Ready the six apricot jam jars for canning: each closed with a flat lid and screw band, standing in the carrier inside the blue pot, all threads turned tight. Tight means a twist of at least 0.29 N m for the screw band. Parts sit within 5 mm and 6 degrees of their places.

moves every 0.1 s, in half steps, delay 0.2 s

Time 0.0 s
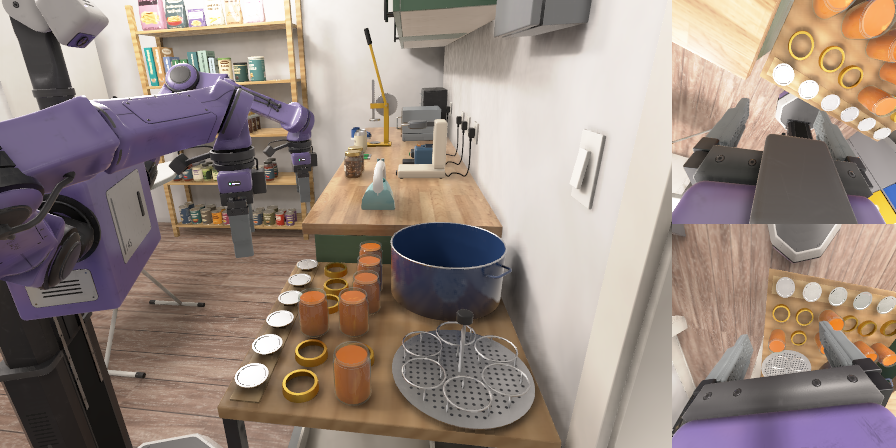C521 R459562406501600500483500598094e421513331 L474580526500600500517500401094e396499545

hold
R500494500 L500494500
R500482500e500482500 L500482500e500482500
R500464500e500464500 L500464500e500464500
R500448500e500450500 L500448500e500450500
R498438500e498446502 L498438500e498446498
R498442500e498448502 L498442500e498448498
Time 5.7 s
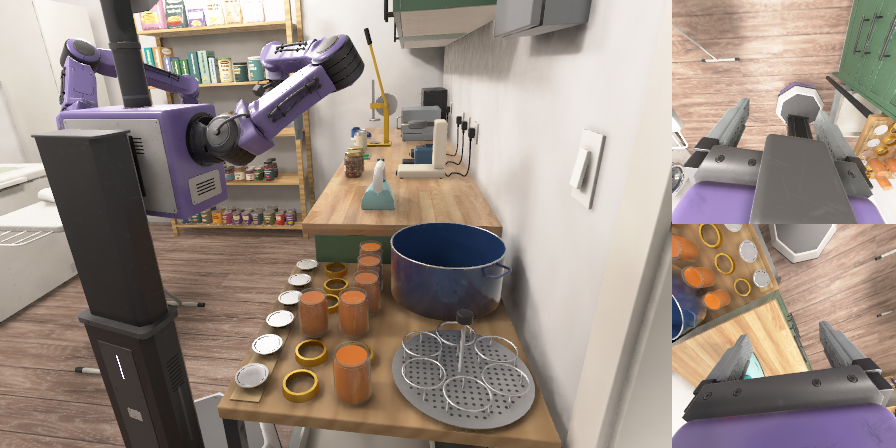C521 R462541553500600500408500538094e503491479 L368559631500600499592500461094e310477573

B499500487
B500500478
R504502503 L505502504 B500500470
B500500463
B500500456
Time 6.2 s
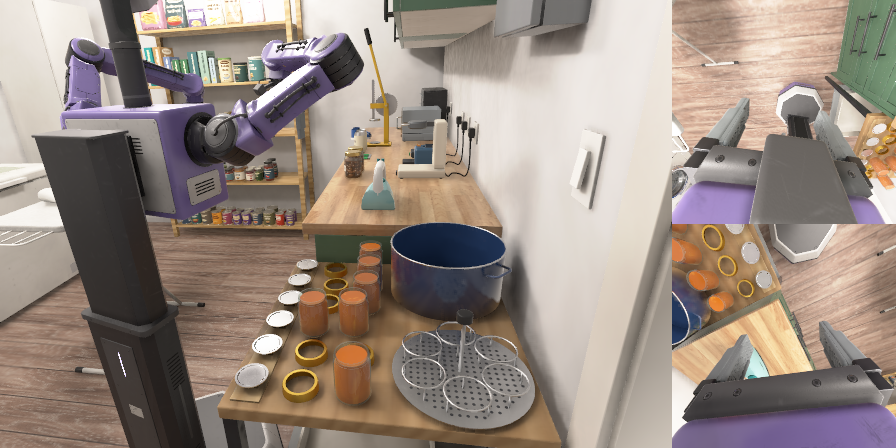C521 R465540546500600500411500545094e503491472 L378558630500600500589500455094e316477577

R500498496 B500500448
B500500442
B500500436
R502500499 L503500500 B500500431
B500500426
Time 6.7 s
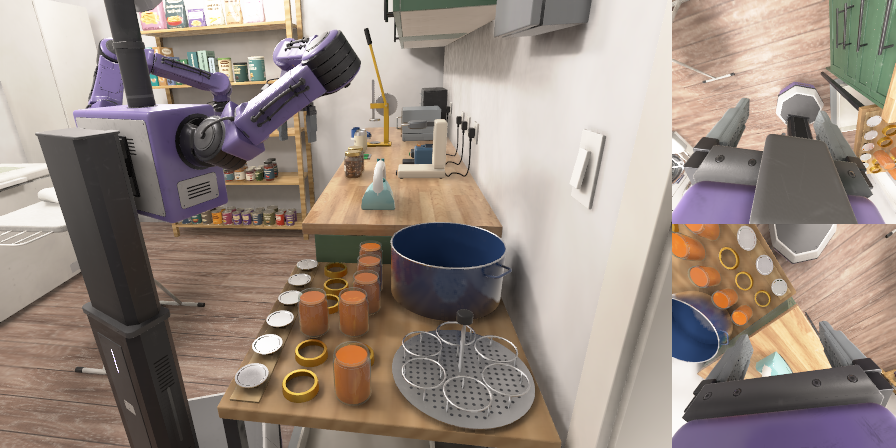C521 R476540526500600500422500562094e498491448 L407558627500600500578500438094e335477588

B500500422
B500500419
R500500497 L500500497 B500500417
L501500498 B500500415
B500500414
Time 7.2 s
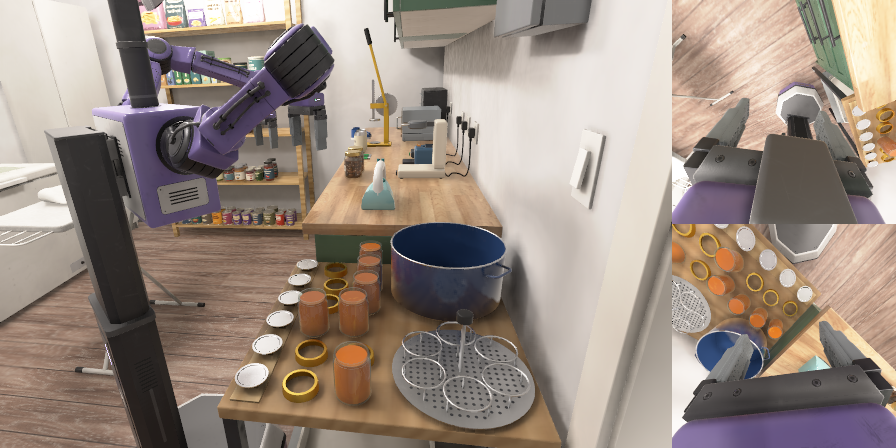C521 R484540496500600500443500582094e482491416 L447558612500600500557500418094e365477596

B500500414
B500500414
B500500416
B500500418
B500500421
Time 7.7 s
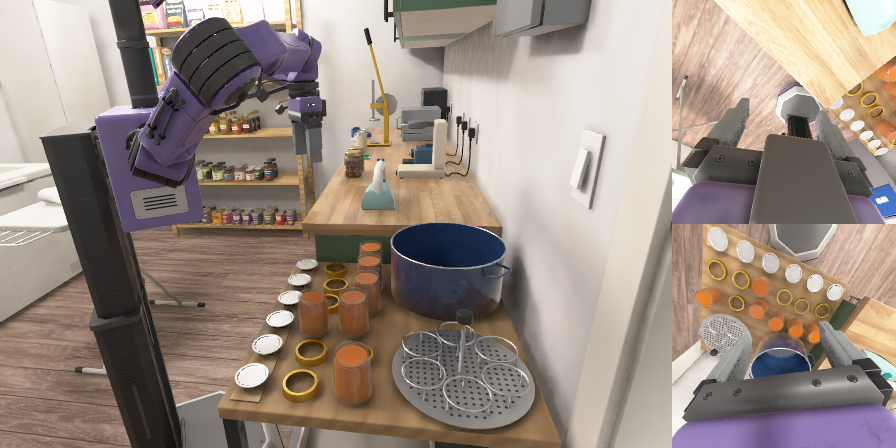C521 R482540463500600500471500596094e456491387 L483558585500600500529500404094e400477594

B500500425
B500500430
B500500435
L498500502 B500500440
B500500447
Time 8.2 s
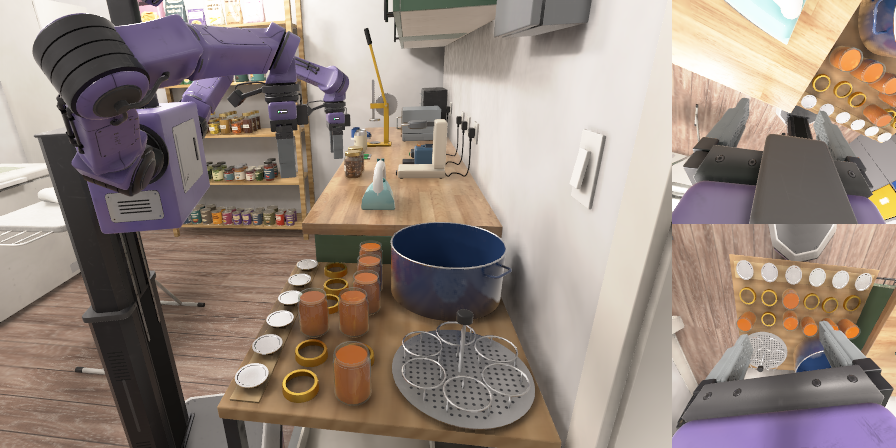C521 R472540437500600500497500600094e426491370 L505558554500600500503500400094e428477584

R500498502 B500500454
B500500461
B500500468
R500500502 L498500502 B500500477
B500500485
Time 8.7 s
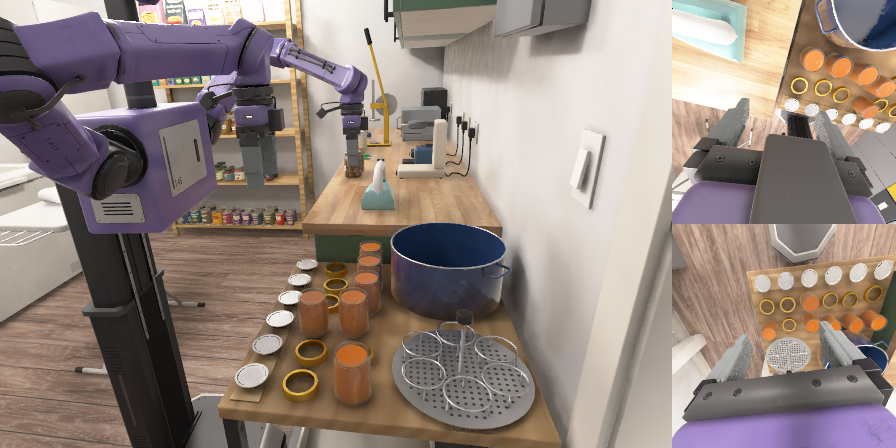C521 R465540424501600500511500599094e407491363 L513558536500600500489500401094e444477575

R501500504 L499500504 B500500493
hold
R500500502
hold
hold
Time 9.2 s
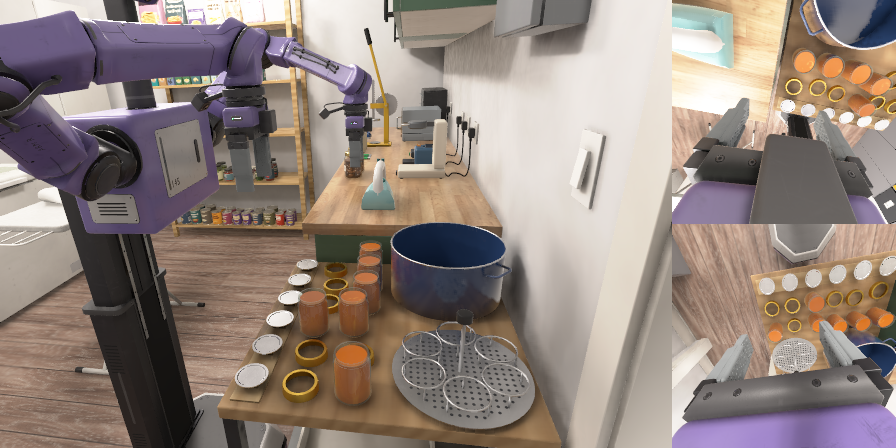C521 R463540422501600500514500599094e404491363 L514558532500600500486500401094e446477573

hold
R497504495500478500488 L484500483500510500488
R494516491500454500500 L468506466500520500500
R488554484500422500500 L446536442500534500500
R483594477500402500500 L432570425500542500500
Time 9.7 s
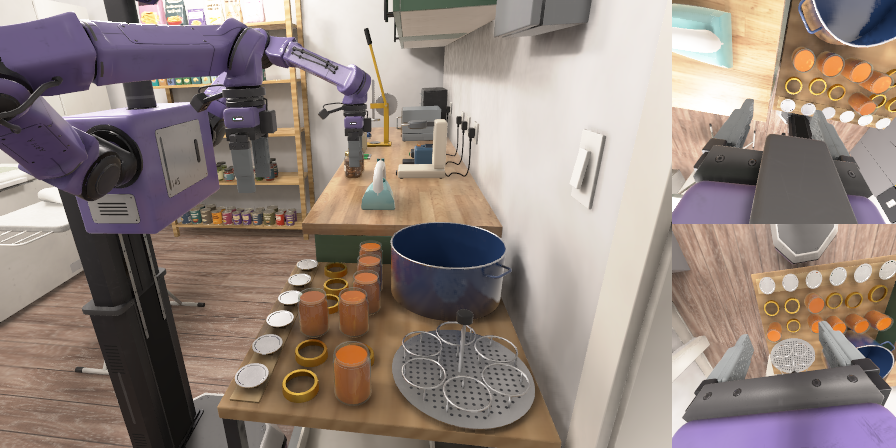C521 R463541422500600500501500600082e404493362 L512558530500600500481500402082e445477573

R482622473500388500500e499594459 L422596415500548500500e529514481
R484630475500382500500 L421602411500550500500e537518473
R484632475500380500500 L420604413500550500500e544522460
R481630478500382500500 L420604415498550500500
R480630476500382500500 L420604415498548500500
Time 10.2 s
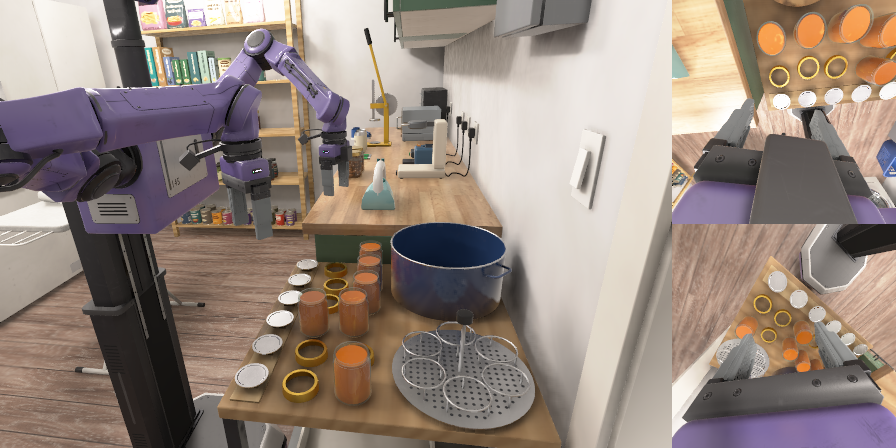C521 R459567416500600500424500566082e403512354 L495578511500600501447501415082e451479567

R480630476500382500500 L420602413498550500500
R482630475502382498500 L420602413498550500500e549538407
R482628475502384498500 L422600415498548500500e546546402
R485618477500392498500 L428594422498544500500e538548402
R486606481500402498500 L435584428498540500500e528548404
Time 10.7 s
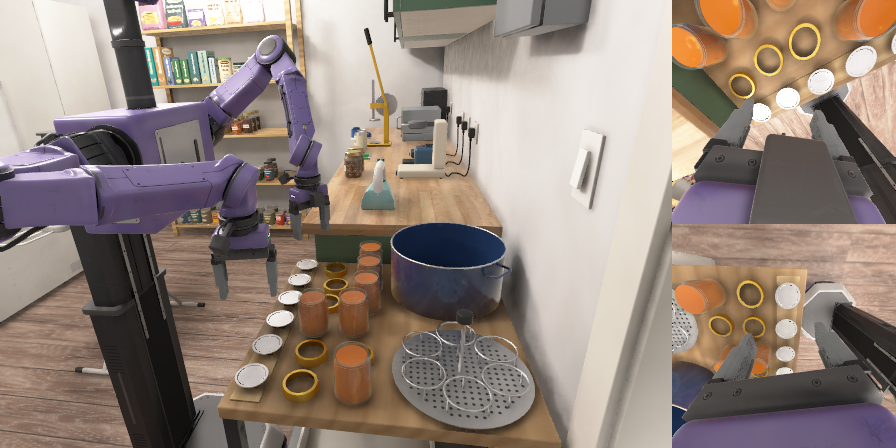C521 R455597411500600501403500478082e399525351 L477602492500600501418500442082e463486548

R488594484500418498500 L446574442498534500500e518546416
R491582488500434498500 L457564454498526500500e513542430
R494566491500458498500 L473554471498516498500e509536449
R497548497500478500500 L488542484498508498500
R500526498 L497526497
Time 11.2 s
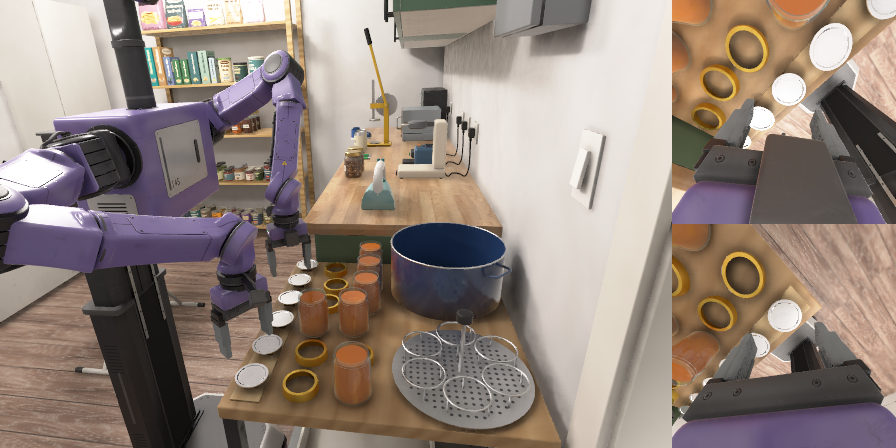C521 R452619407500600500434500425082e400530351 L465619479500600500407500464082e467497529

R500510500
hold
L500500500
hold
hold
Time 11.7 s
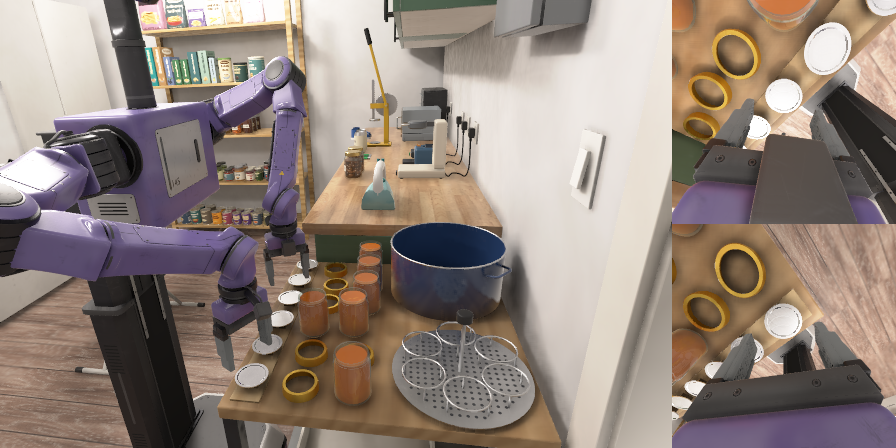C521 R452622407500600500436500423082e402530351 L464622479500600500406500465082e468499527

hold
R500524502 L500524502
R501546504 L498548502
R498562502 L498562502
R500558500 L500558500
R500546500 L500546500
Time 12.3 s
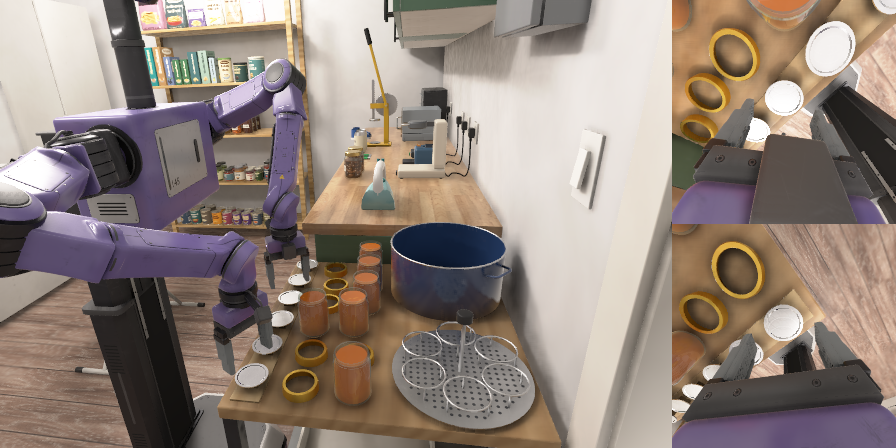C521 R452629407500600500436500423082e406532352 L464629479500600500406500465082e469503523

R498534500 L498534500500500500500
R500518500 L498520500e505520497
R498508502 L500508500e505512503
Le503506503
hold
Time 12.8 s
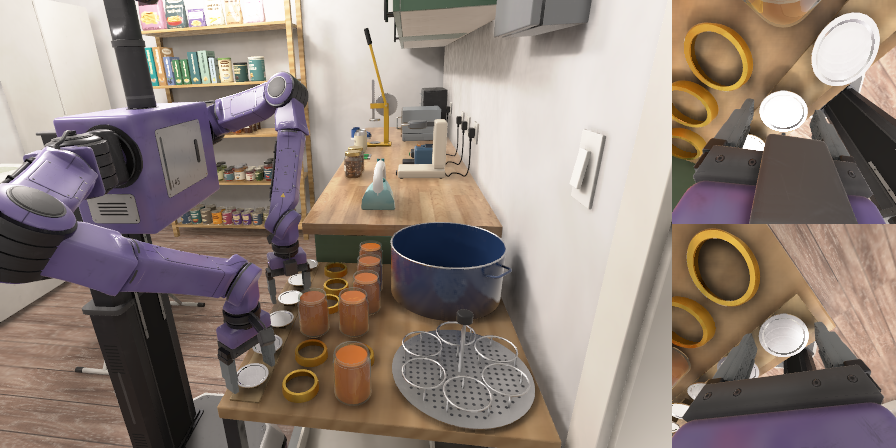C521 R452636407500600500436500423082e410533353 L464636479500600500406500465082e470509520

hold
R500500500500500498476 L500500500500500500476
hold
R500500500
hold
